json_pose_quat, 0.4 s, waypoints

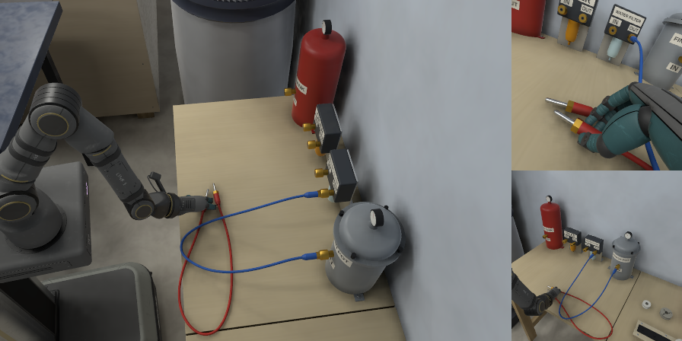R 486 9 14, 32 37 -87, 92 -33 20, 10, tips 14 27 104, 18 50 105, 3 50 105. Base. Camera 442 -653 1130, 15 55 -82, 97 -23 3
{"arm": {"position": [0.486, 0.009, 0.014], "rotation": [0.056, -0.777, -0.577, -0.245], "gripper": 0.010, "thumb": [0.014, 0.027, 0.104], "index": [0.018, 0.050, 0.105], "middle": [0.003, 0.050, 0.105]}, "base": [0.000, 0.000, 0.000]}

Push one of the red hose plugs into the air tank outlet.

{"arm": {"position": [0.496, 0.043, 0.057], "rotation": [0.043, -0.808, -0.534, -0.246], "gripper": 0.000, "thumb": [0.014, 0.036, 0.101], "index": [0.017, 0.044, 0.103], "middle": [0.003, 0.045, 0.103]}}
